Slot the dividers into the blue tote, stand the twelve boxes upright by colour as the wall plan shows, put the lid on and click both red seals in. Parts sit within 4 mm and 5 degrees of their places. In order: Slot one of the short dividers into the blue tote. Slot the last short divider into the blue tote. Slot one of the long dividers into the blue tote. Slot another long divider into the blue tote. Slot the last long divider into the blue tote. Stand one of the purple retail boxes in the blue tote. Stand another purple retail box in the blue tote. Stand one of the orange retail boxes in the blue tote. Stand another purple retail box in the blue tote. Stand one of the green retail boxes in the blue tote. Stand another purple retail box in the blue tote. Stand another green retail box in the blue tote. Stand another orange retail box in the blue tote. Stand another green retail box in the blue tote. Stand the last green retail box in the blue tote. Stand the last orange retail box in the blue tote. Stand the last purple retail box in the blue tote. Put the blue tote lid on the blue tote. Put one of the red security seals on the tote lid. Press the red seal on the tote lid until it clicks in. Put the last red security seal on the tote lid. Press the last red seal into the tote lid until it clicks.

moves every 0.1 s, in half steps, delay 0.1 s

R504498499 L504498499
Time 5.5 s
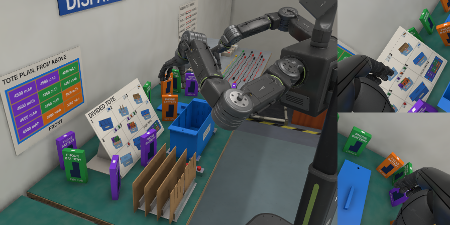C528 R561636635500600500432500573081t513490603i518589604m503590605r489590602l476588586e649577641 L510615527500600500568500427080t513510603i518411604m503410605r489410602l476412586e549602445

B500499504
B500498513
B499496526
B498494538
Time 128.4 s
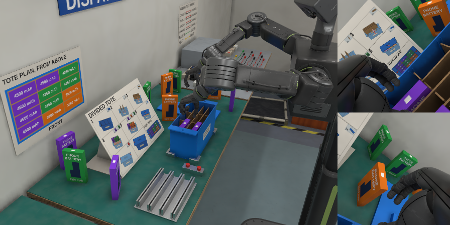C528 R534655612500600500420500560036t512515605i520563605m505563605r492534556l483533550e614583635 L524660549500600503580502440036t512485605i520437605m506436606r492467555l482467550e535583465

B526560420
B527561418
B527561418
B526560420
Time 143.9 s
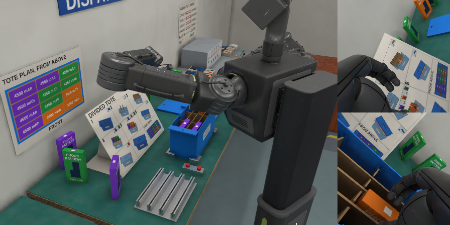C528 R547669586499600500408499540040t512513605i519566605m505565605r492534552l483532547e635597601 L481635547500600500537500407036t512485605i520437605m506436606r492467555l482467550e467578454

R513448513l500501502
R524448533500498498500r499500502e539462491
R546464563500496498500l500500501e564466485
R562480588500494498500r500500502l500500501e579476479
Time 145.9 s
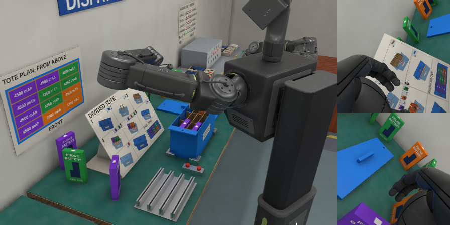C528 R597663659499600499404500528047t512510605i519569605m505569605r492534556l482533550e658600594 L481635547500600500537500407036t512485605i520437605m506436606r492467555l482467550e467577454

Re491502504
hold
hold
hold
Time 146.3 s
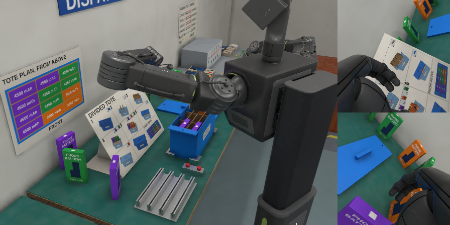C528 R598663660500600500404500528047t512510605i519569605m505569605r492534556l482533550e657600595 L481635547500600500537500407036t512485605i520437605m506436606r492467555l482467550e467577454

hold
R500528498t500505500i500495500m501495500
R501556496
R501572496i500495500m500495500
R501566498t500504500i500495500m500495500
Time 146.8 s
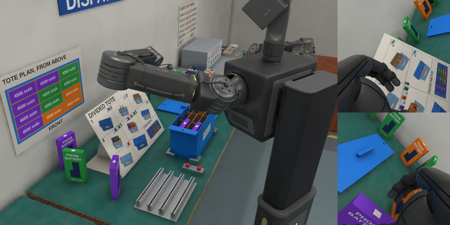C528 R597670660500600500404500528038t513514605i519564605m506564605r492534556l482533550e656603595 L481635547500600500537500407036t512485605i520437605m506436606r492467555l482467550e467577454

R501544498t500505500i500495500m500495500
Ri500495500m500495500
Rt500505500i500495500m500495500
Rt500505500i500495500m500495500
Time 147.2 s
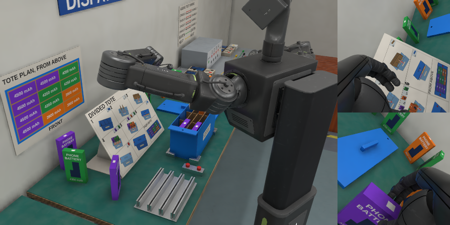C528 R598675660500600500404500528027t513519605i519558605m505558605r492534556l482533550e655606595 L481635547500600500537500407036t512485605i520437605m506436606r492467555l482467550e467577454

Rt500506500i500495500m500495500
Rt500506500i500495500m500495500
Rt500501500i500495500m500494500
Rt500506498i500498499m500497499
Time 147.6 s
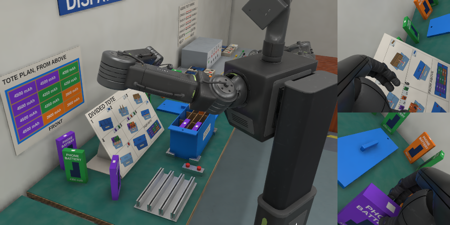C528 R598675660500600500404500528019t513522605i520554606m506554606r492534556l482533550e655606595 L481635547500600500537500407036t512485605i520437605m506436606r492467555l482467550e467577454

Rt501514496i499495498m500495497r500500498l500500498
Rt502522492i499493497m499493496
Rt502521493i499491497m499491496r500500497l501500498
Ri499490497m499490496l501500498
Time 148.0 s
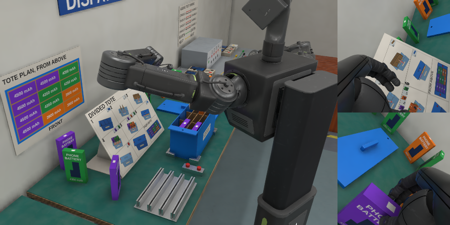C528 R598675660500600500404500528017t513524604i520554605m505554605r492534553l482533548e655606595 L481635547500600500537500407036t512485605i520437605m506436606r492467555l482467550e467577454

Rr500500498
Rr500500498l500500498
Rr500500498l500500498
hold
R497496497r499500498l500500498
hold
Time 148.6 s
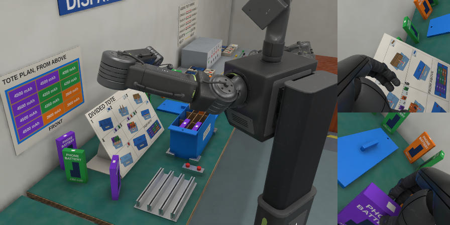C528 R598675660500600500404500528017t513524604i520553605m505553605r492533550l483533545e655606595 L481635547500600500537500407036t512485605i520437605m506436606r492467555l482467550e467577454

hold
Rr500501499l500501499
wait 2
Rl501499502
Rr500500499
hold
Rl501499501
hold
